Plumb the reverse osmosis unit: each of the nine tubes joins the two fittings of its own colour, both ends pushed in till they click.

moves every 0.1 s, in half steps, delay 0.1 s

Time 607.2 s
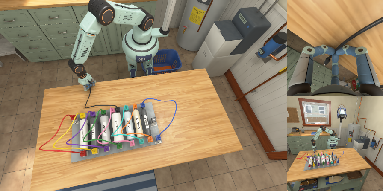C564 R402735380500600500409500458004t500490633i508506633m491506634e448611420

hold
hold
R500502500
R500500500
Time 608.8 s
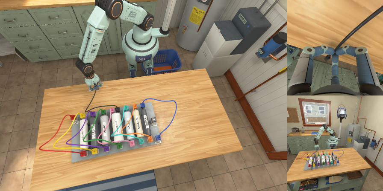C564 R421727373500600500400500498004t500490633i508506632m491506634e462601418

R553518479500534500500
R546520482500528500500
R531522485498520499500
R522522491498514499500
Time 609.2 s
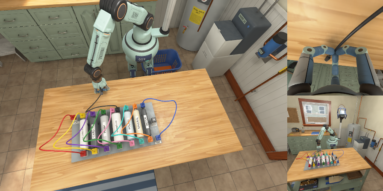C564 R431730369500600500402499519004t500490633i508506632m491506634e466602415

R511520496
R503516500500502500500
hold
hold
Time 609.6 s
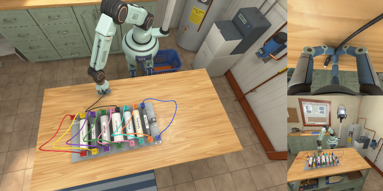C564 R434734367500600500403500526004t500490633i508506632m491506634e466604413

R500500500
hold
Rt500507495i492494494
Rt500503496i496497496m505496494
R500502500t500495498i504502499m497501497
Rt500490500i510505501m491505499
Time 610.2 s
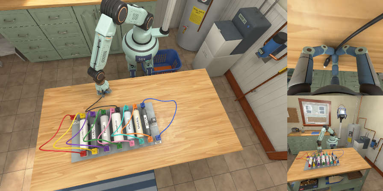C564 R434734368500600500403500526006t500488632i508506632m491506632e466604413

R500502500t500490500i511505501m490505500
R500502500m492504501
hold
Ri501500500m499501500
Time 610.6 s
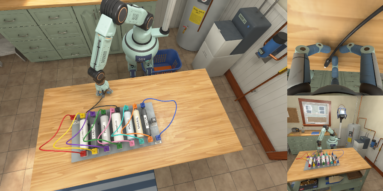C564 R434735368500600500403500526027t500478632i519511633m481510632e466605413

R500498500
R500492503t500501500
R501488508503498500500
R504484518506496499500
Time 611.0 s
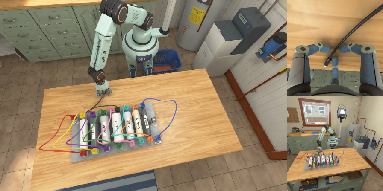C564 R434734368500600500403500525027t500478632i519511633m481511632e466604413

R506482529508492499500
R506486539512490497500
R508494543515490496500
R507502538514490498500
